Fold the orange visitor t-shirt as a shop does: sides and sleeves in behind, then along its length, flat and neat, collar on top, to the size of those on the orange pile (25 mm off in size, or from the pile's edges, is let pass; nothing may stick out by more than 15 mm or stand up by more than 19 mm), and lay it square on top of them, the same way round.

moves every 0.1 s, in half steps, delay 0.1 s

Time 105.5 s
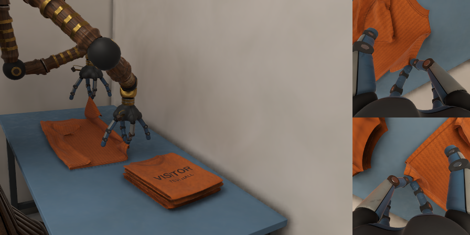C517 R451651633500600500446500584000t500490679i616500677m500509678r385500677e441538539 L385627738500600500443500582000t500509679i616500677m499490679r384500677e300586685

hold
hold
hold
hold
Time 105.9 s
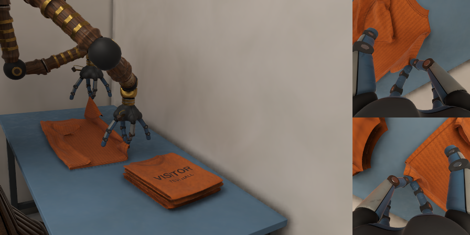C517 R452651634500600500446500584000t500490679i616500677m500509678r385500677e441538539 L385627738499600500443500582000t500509679i616500677m499490679r384500677e300586685

hold
hold
L497500501
hold
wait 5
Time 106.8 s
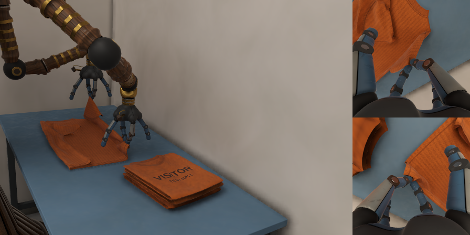C517 R452651634500600500446500584000t500490679i616500677m500509678r385500677e441538539 L385627738499600500443500582000t500509679i616500677m499490679r384500677e300586685

hold
Le508500497
hold
hold
hold
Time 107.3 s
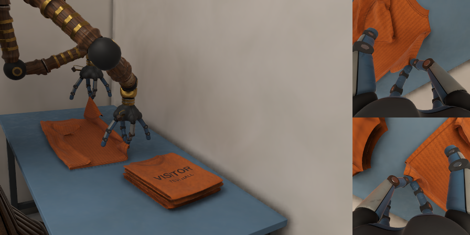C517 R452651634500600500446500584000t500490679i616500677m500509678r385500677e441538539 L385627738499600500443500582000t500509679i616500677m499490679r384500677e300586684

L496500500e508500497
Le508500495
hold
hold
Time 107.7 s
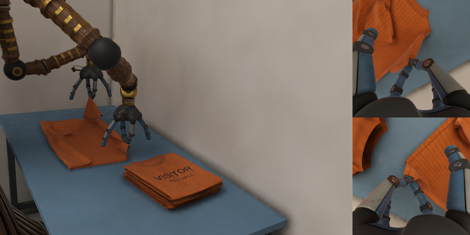C517 R452651634500600500446500584000t500490679i616500677m500509678r385500677e441538539 L385627738499600500443500582000t500509679i616500677m499490679r384500677e301586683

hold
R491498496 L480500490500510500500
R486498492 L463502479500518500500
R483498489 L456504475501520498500
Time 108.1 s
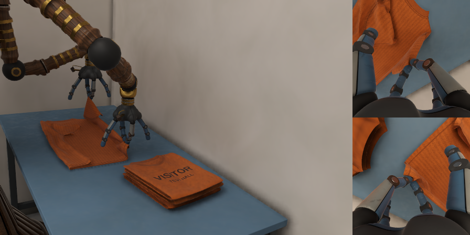C517 R450651633500600500446500584000t500490679i616500677m500509678r385500677e441538538 L381627736499600500449500586000t500509679i616500677m499490679r384500677e299586679

R483498489 L458508475500522500500
R484500492 L460510476500522500500
R486500492500498500500 L463512479500520500500e471502474
R484500492 L463514479499518502500
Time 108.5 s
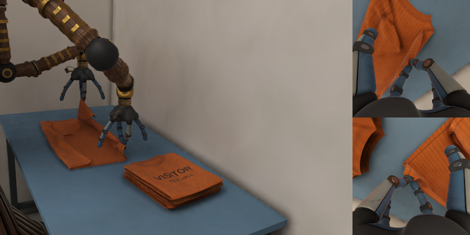C517 R447651631500600500446500584000t500490679i616500677m500509678r385500677e440539536 L373629731500600500461500592000t500509679i616500677m499490679r384500677e294587671

R484502492500500500500 L460516476499522502500
R484502492 L461520479500520500500
R482504491 L463524479500520500500
R484506492 L465526478500520500500
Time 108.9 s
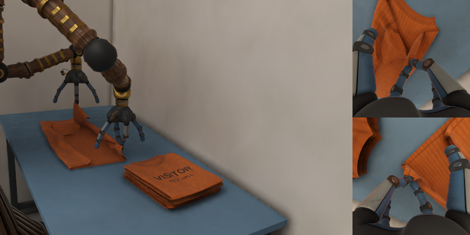C517 R444652629500600500446500584000t500490679i616500677m500509678r385500677e439539534 L366633727500600500476500597000t500509679i616500677m498490679r384500677e287587665

R486506492 L467528479500518500500
R486506492 L470528484502518501500
R486506492 L472528485502516501500
R486506492 L474526484500514500500
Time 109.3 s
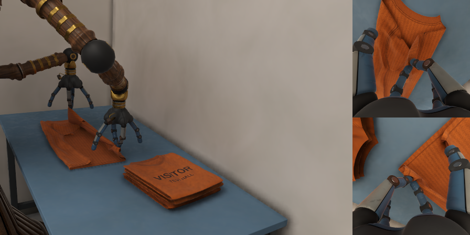C517 R441654627500600500446500584000t500490679i616500677m500509678r385500677e437540532 L358641722499600500492500600000t500509679i616500677m498490679r384500677e278586656

R487506495 L474528484500514500500
R487508495 L475528486500514500500
R488508493 L478526490500514500500
R489508494 L480524490500512500500
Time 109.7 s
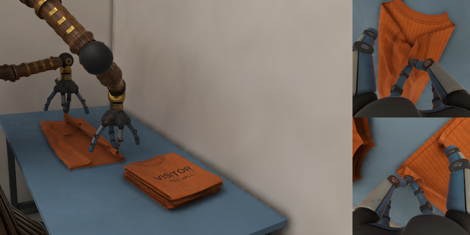C517 R439656626500600500446500584000t500490679i616500677m500509678r385500677e436541532 L354646719499600500502500600000t500509679i616500677m498490679r384500677e275585653

R491506495 L482524491500510500500
R491506495 L484522492500510500500
R491506496 L486520492501510498500
R489508496 L486520492501508498500
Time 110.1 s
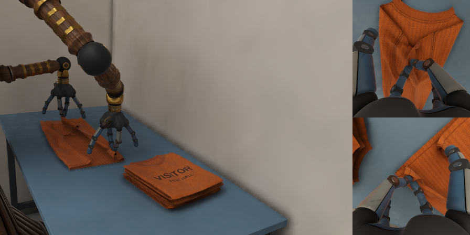C517 R437658624500600500446500584000t500490679i616500677m500509678r385500677e435542531 L350652717500600500511500599000t500509679i616500677m497490679r384500677e270583650

R489508496 L488520493500506500500
R491506496 L491518496500506500500
R493504495 L492516499
R496502499 L494508498500502500500
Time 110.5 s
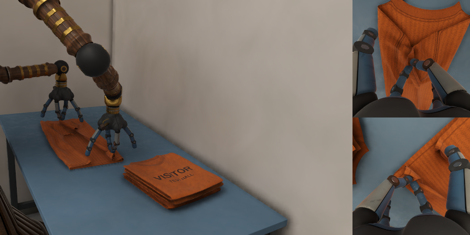C517 R436660623500600500446500584000t500490679i616500677m500509678r385500677e434543531 L349656716500600500515500599000t500509679i616500677m497490679r384500677e269583649

L496502499
hold
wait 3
R496498499t500529479m500461467r499500500 Lt500470478m503541466
Rt500518486i509500496m500474479r491500496 L497498501501502498500t500481486i509500495m503528479r491500496
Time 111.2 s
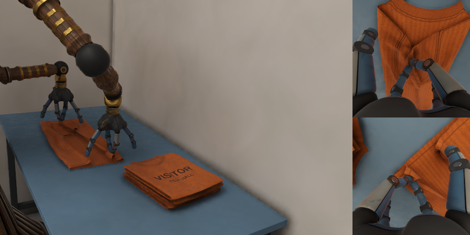C517 R436660623500600500446500584000t500490679i616500677m500509678r385500677e434543530 L348657715499600500516500599000t500509679i616500677m497490679r384500677e269583649

Rt500499496i519500489m500498494r480500489 Lt500502496i517500491m503503494r483500491
R496496499t500486500i520500488m500514500r477500486 Lt500515500i522500487m503487500r478500487
R496494499t500484502i520500485m500517502r481500487 Lt500516501i519500487m503484501r482500488
Rt500486503i514500489m500517504r487500490 L496498499t500514502i513500489m502483503r487500490
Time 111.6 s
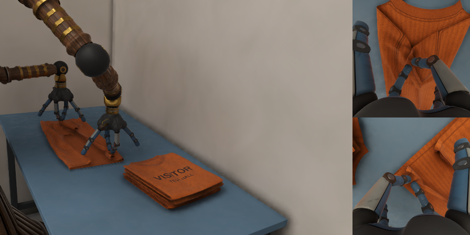C517 R435659623500600500446500584020t500479678i638500664m500518677r361500663e434543530 L348656715500600500517500599021t500521678i638500664m500481677r362500664e268583648

R496494500t500496501m500507502 L496496499t500504500i508500493m500493501r493500494
R496492500 L497494501r496500496
R497492501m500499500 L497492501t500498500m500501500
R497490501 L498490499r498500498
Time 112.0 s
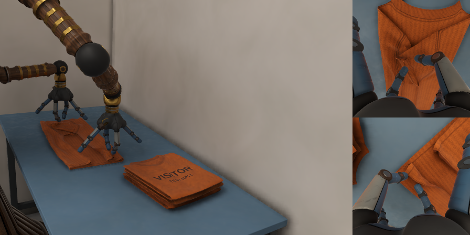C517 R435658623500600500446500584032t500474679i646500657m500526679r353500657e434542530 L348656715500600500517500599032t500526679i645500658m500474679r356500660e268583648

R499488502 L498486499r497500497
R501484503 L497484501
R502482505 L497480503r495500496
R503480508 L499474504
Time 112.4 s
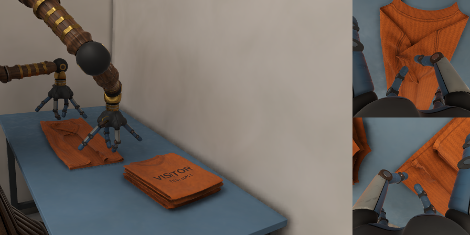C517 R436656623500600500446500584031t500475679i646500657m500525679r353500657e435541529 L348652715500600500517500599030t500525679i646500657m500475679r358500661e268583648

R505478508 L500472506r497500497
R505478508 L500472506
R504480512 L502468507
R503478514 L503466508
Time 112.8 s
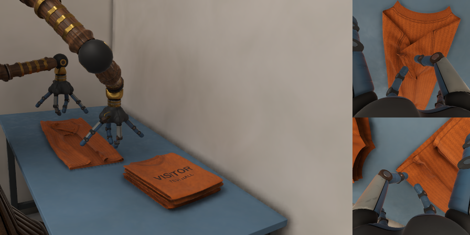C517 R437651625500600500446500584031t500475679i646500657m500525679r353500657e436540530 L349646716500600500517500599030t500525679i646500657m500475679r354500658e268583649

R503478514 L503464510
R506480513 L503464510
R503486510 L502478507
hold
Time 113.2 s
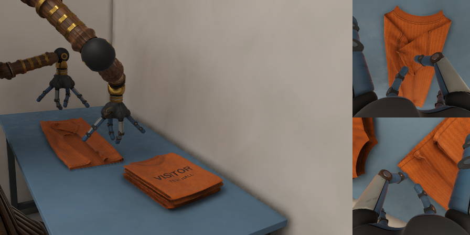C517 R439647628500600500446500584031t500475679i646500657m500525679r353500657e438538531 L350638718500600501517499599030t500525679i646500657m500475679r354500657e270584651

hold
hold
R497506497501502498500 L504506495498486499500t500503500m500497500
R495514496 L510514491498472499500t500509500m500492500
R493516495 L512518492500468500500t500509500m500491500
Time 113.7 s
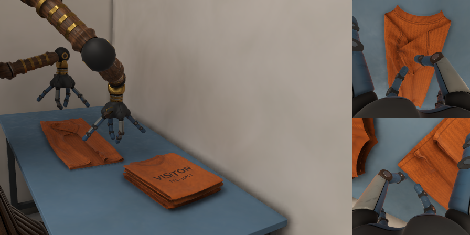C517 R439647628500600500446500584031t500475679i646500657m500525679r353500657e438539531 L350639718500600500512500599031t500525679i646500657m500474679r354500657e271584652

R495516496 L510518491500470500500
R494516498 L510518491500470500500
R493514497 L509518493500470500500t500501500
R493514495 L509518493501472498500
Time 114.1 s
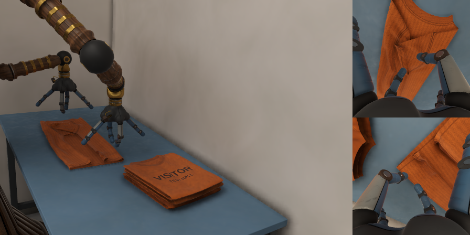C517 R438651627500600500446500584031t500475679i646500657m500525679r353500657e437540531 L353643716500600500488500599049t500534679i646500657m500466679r354500657e273584651

R493514495 L507520492501470498500
R495514496 L507518492500470500500
R495514496 L507518492500470500500e501502509
R494514498 L508520495500468500500e499502508
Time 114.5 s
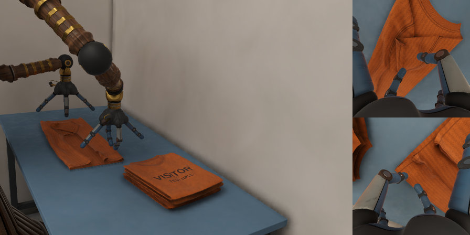C517 R437655626500600500446500584031t500475679i646500657m500525679r353500657e436542531 L356647714500600500465500594050t500535679i646500657m500466679r354500657e274584650

R494514498 L508520495501468498500
R495514496 L507518494498470499500
R495514496 L505518493498470499500
R494512498 L504518495501472498500
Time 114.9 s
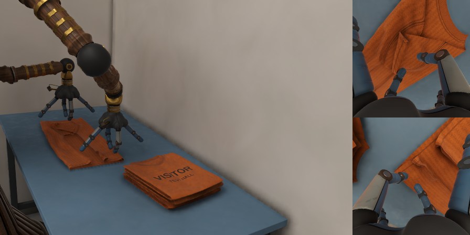C517 R437659625500600500446500584031t500475679i646500657m500525679r353500657e435543532 L358652713500600499443500582050t500535679i646500657m500466679r354500657e274584651

R494510498 L501518496500476500500
R495510496 L501516498500476500500e500500506
R495512496 L499516497500476500500e494500511
R494510498 L499516497500478500500e496500505
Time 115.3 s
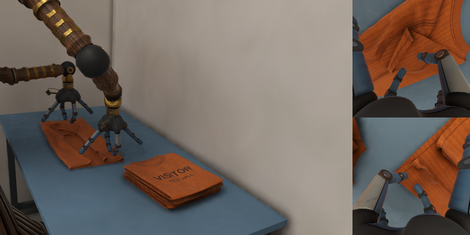C517 R436662625500600500446500584031t500475679i646500657m500525679r353500657e434544532 L359656712500600500427500568050t500535679i646500657m500466679r354500657e275584651

R494510498 L499514497501480498500e500502500
R494510498 L499514497501482498500e501500498
R493508497 L497514497500484500500e503500497
R493506497 L497510497500486500500
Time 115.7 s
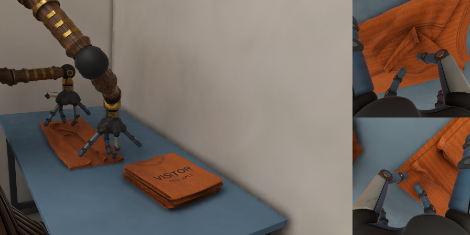C517 R435664624500600500446500584031t500475679i646500657m500525679r353500657e433545532 L360660711500600500417500555050t500535679i646500657m500466679r354500657e274584651

R493504497 L497508497500490500500
R491502496 L495506496500494500500
R489500496 L494504493500496500500
R488500493 L493502489
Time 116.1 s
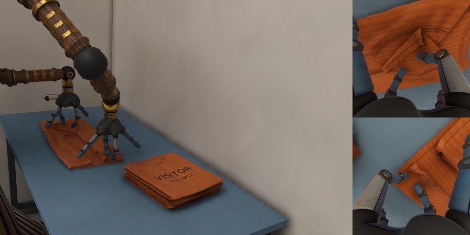C517 R434666623500600500446500584031t500475679i646500657m500525679r353500657e432546531 L359662710500600500412500548050t500535679i646500657m500466679r354500657e274584650

R486500492 L492502486501498498500e487498499
R484498492 L489502485e482498502
R484498492 L487502484500498500500e482498502
R486500492 L486502486
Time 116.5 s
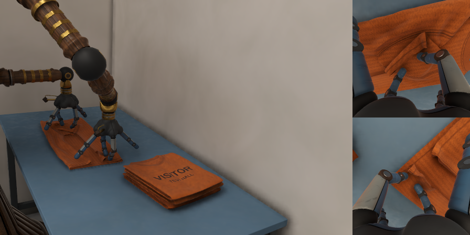C517 R431666621500600500446500584031t500475679i646500657m500525679r353500657e431546530 L358663707500600500412500547050t500535679i646500657m500466679r354500657e271583649

R486500492 L489502485
R484500492 L489502485
R484500492 L489504485
R484500492 L489504483
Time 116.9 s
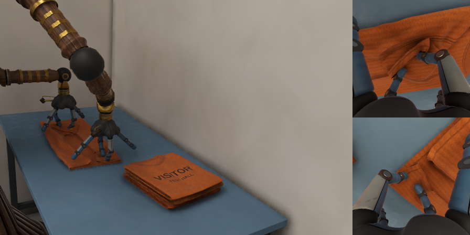C517 R428666620501600500446500584031t500475679i646500657m500525679r353500657e430546528 L356663704500600500411500546050t500535679i646500657m500466679r354500657e268583648

R484500492 L489502483
R484498492 L489502485
R486498492t500501500 L489504485
R488500493 L490504486
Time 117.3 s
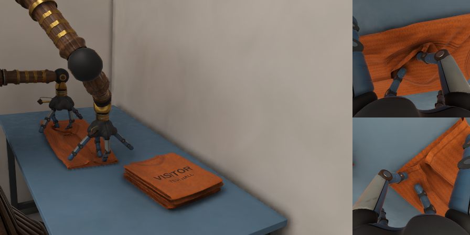C517 R425666618501600500446500584031t500475679i646500657m500525679r353500657e429546526 L354664700500600500411500546050t500535679i646500657m500466679r354500657e265581645

R487500495 L492502488
R489500496 L493502491
R493502497t500499500 L495502492
R493502497 L494504493
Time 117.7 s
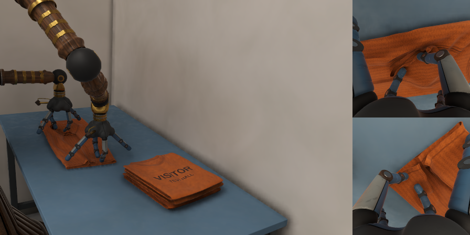C517 R423667616501600500446500584030t500476679i646500657m500525679r353500657e428546525 L352665697500600500411500546050t500535679i646500657m500466679r354500657e263581644

R493500497 L494504493
R493502497 L494504493
R493502497 L493502495
R494502498 L494502498
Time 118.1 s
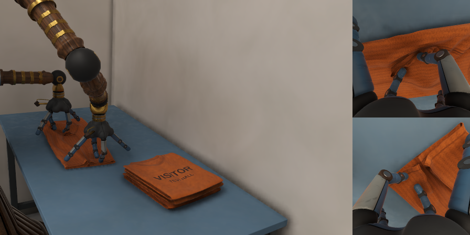C517 R422667616501600500446500584030t500475679i646500657m500525679r353500657e428546525 L351666696500600500411500546049t500534679i646500657m500466679r354500657e263580643

R494504498 L496504499
hold
hold
Rm501501501 Lm500499501
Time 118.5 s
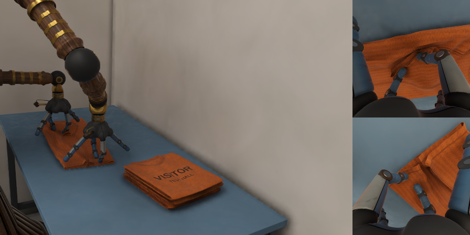C517 R422667615501600500446500584029t500476678i646500657m499524678r353500657e428547524 L351666695500600500411500546049t500534679i646500657m500466679r354500657e262580643

Rt500498501
Rt500495501m502504501 L496498500t500504501m500496501
R496496499t500494501m502505501 L497490501498498499500t500505500m500495500
R496488499501500503500t500494501m502506501 L497482501t500505500
R496484499 L499478502m500497500
R496482499t500499500m500501500 L499480504t500499500m500500501
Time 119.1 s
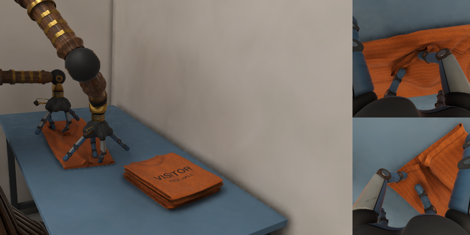C517 R421666615500600500446499584038t500471679i646500657m501528679r353500657e428546524 L351664695500600499411500545057t500539679i646500657m500462679r354500657e262580642

R496482499t500502500m499499500 L500480506t500497499i499500501m500505498r501500501
R494484500 L500482506t500492498i495500505m500512496r506500505
R490486498 L505484510t500500501i501500500m500500499r499500500
R484488496 L509486516t500502501m500496502
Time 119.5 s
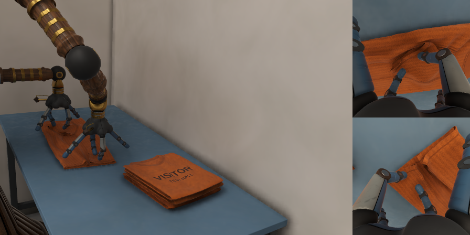C517 R421662615500600501446499584038t500471679i646500657m501529679r353500657e428544522 L351660696500600499411501545050t500536678i645500659m500466677r356500659e262580643

R479488494m500499500 L514486525i502500498m500494502
R473490492 L520486531r499500499
R468490488 L526488538
R466492487 L526490538i503500497
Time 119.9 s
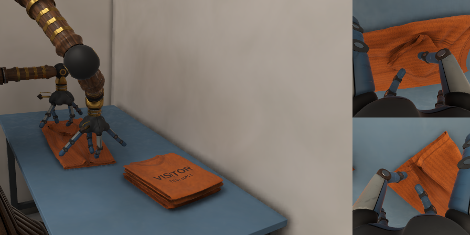C517 R417660613500600501446499584037t500472679i646500657m500528679r353500657e428544520 L355656701500600499411501545056t500538679i644500659m500462679r354500657e266582646

R479494492 L514494525i503500497
hold
hold
R497500501 L498498499
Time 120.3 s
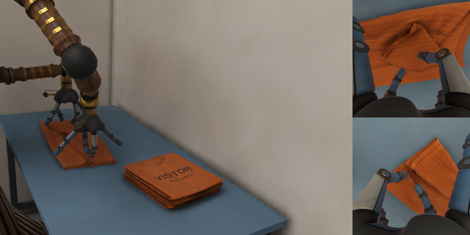C517 R412659611500600501446499584037t500472679i646500657m500528679r353500657e427543518 L359655706500600499411500545056t500538679i644500660m500462679r354500658e271584651

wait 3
L497500501
hold
hold
R523498513498498499500 L509500510502508501500
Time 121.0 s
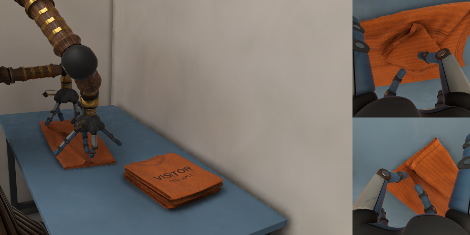C517 R412659611499600501446499584037t500472679i646500657m500528679r353500657e427543519 L359655706500600499411500545056t500538679i643500660m500462679r354500658e271584651

R548496527 L520500520502516501500
R555496530 L523502524500518500500
R550496526 L519504522500516500500
R540496519501500498500 L515502516500514500500
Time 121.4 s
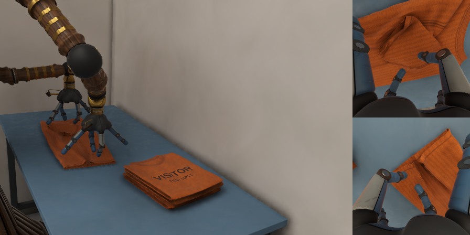C517 R422659616499600500446500584037t500472679i646500657m500528679r353500657e431542524 L363656711500600500417500555056t500538679i643500660m500462679r354500658e275585656

R531498514 L509502510500512500500
R526500510 L505504508501510498500
R520504510 L503510508501510498500
R518510509 L502516507500510500500
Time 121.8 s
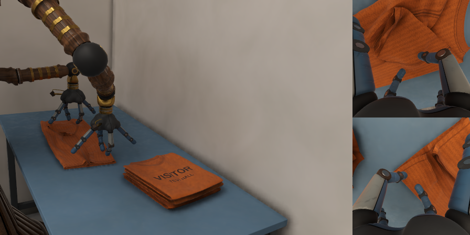C517 R429659619500600500446500584036t500472679i646500657m500528679r353500657e433542526 L366656713500600500421500562056t500538679i643500660m500462679r354500658e277586658

R517514506 L500518504500508500500
R511514504 L500518504501506498500
R505514504 L499518504501504498500
R501512503 L497516501500502500500
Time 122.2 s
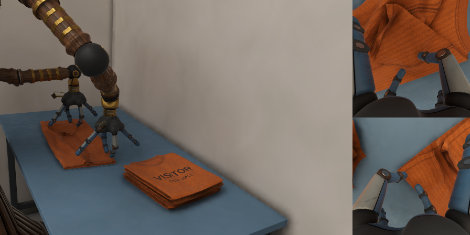C517 R433662621500600500446500584036t500472679i646500657m500528679r353500657e434543529 L367661714500600500426500567056t500538679i643500660m500462679r354500658e278586659

R499510502 L497514501
R499510502 L497514501
R499512502 L497512501
R499512502 L498512499
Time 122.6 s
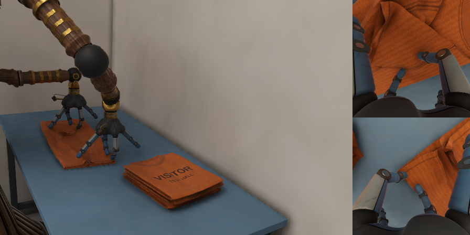C517 R434665621500600500446500584036t500472679i646500657m500528679r353500657e433544530 L367664714500600500426500567056t500537679i643500660m500462679r354500658e278586659

R498508499 L498510499
R498504499 L497506501
L497502501
hold
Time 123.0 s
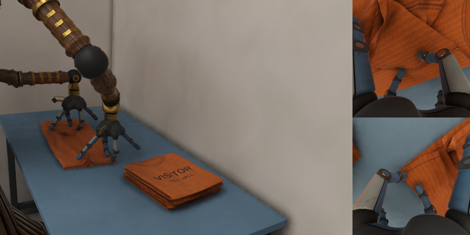C517 R434667621500600500446500584036t500472679i646500657m500528679r353500657e433545531 L367666714500600500426500567056t500537679i643500660m500462678r354500658e278586660

Rm499500499
Rt500500499 L497498501t500504500m500496500
R502502501 L498490499m500496501
R506502502 L496484499t500504500m500496501
R506502502500502500500 L496482499498498499500t500501500
